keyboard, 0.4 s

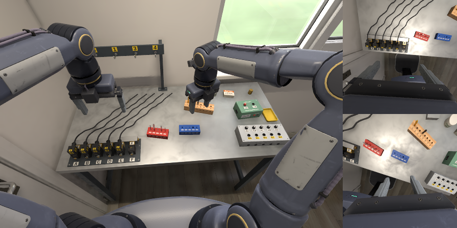R 108 505 427, 0 100 0, 87 0 49, 57. L -211 416 342, 0 100 0, 100 0 8, 110. Camera 747, 0 79 61, 100 0 0

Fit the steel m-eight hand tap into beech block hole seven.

R> a90 f27 w11 q13 x18 L> a2 s1
